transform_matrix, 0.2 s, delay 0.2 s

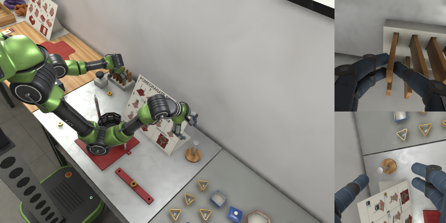R 473 -624 397, 23 -31 -92, -95 13 -28, 60, tips 0 -39 146, 12 38 146, -12 38 146. L 727 80 107, 37 -8 -93, 4 100 -7, 3, tips 0 11 145, 12 -9 146, -12 -9 146. Base. Camera -144 -953 1291, 53 39 -75, 65 -76 6
right matrix: -0.211 -0.949 0.233 0.473 -0.942 0.134 -0.306 -0.624 0.260 -0.284 -0.923 0.397; gripper: 0.060; thumb: 0.000 -0.039 0.146; index: 0.012 0.038 0.146; middle: -0.012 0.038 0.146
left matrix: -0.928 0.045 0.370 0.727 0.015 0.996 -0.083 0.080 -0.373 -0.071 -0.925 0.107; gripper: 0.003; thumb: 0.000 0.011 0.145; index: 0.012 -0.009 0.146; middle: -0.012 -0.009 0.146
base: 0.000 0.000 0.000

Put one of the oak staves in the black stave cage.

right matrix: -0.211 -0.949 0.233 0.473 -0.942 0.134 -0.307 -0.624 0.260 -0.284 -0.923 0.397; gripper: 0.061; thumb: 0.000 -0.039 0.145; index: 0.012 0.037 0.146
left matrix: -0.928 0.053 0.370 0.726 0.023 0.996 -0.086 0.080 -0.373 -0.071 -0.925 0.193; gripper: 0.000; thumb: 0.000 -0.004 0.138; index: 0.012 0.002 0.141; middle: -0.012 0.002 0.141
